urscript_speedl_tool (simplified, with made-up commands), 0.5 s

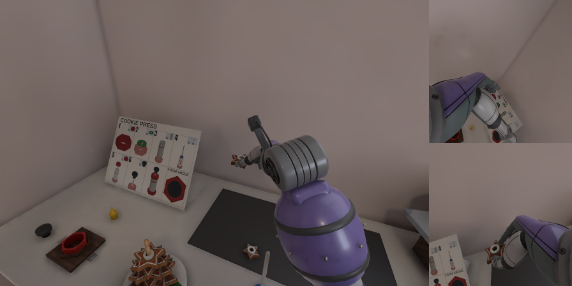R 80 264 444, -55 62 57, 72 0 70, 18, tips 15 23 124, 15 69 126, 6 44 65, -10 43 57. L -314 -45 259, 64 40 65, 72 0 -70, 96, tips 15 12 123, 21 -106 124, 4 -106 125, -13 -107 122. Base. Camera 549, 0 44 90, 100 0 0

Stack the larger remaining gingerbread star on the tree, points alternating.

right: speedl(in_tool([0.065, -0.156, 0.151, 0.17, 0.06, -0.12]), a=5)
right: rq_move(246)
right: set_thumb([0.000, 0.003, -0.002])
right: set_index([0.001, -0.004, -0.002])
right: set_middle([0.000, 0.000, 0.000])
right: set_ring([0.000, 0.000, 0.000])
left: speedl(in_tool([0.000, 0.000, 0.000, 0.00, 0.00, 0.00]), a=5)
left: rq_move(0)
left: set_thumb([0.000, 0.000, 0.000])
left: set_index([0.000, 0.000, 0.000])
left: set_middle([0.000, 0.000, 0.000])
left: set_ring([0.000, 0.000, 0.000])
set_base([0.000, 0.000, 0.000])
